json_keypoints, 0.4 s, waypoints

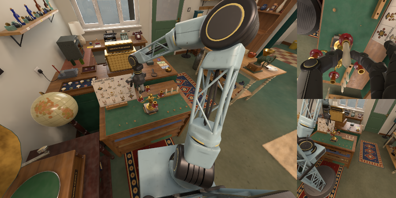R 629 184 324, 1 1 -100, 90 43 2, 13, tips 0 -20 175, 30 95 176, 0 17 177, -30 95 176. Base. Head -8 49. Camera 18 192 909, 65 -9 -75, -14 -99 0
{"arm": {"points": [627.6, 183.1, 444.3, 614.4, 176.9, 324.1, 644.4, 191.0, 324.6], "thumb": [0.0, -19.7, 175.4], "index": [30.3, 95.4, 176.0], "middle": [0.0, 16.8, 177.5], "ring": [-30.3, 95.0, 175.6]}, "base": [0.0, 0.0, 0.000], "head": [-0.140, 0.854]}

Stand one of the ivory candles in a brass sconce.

{"arm": {"points": [629.4, 183.5, 434.3, 620.3, 179.7, 314.3, 638.4, 188.2, 314.4], "thumb": [0.0, -9.2, 171.6], "index": [30.3, 95.2, 176.1], "middle": [0.0, 0.0, 170.5], "ring": [-30.3, 94.6, 175.8]}, "base": [0.1, 0.0, 0.000], "head": [-0.142, 0.854]}
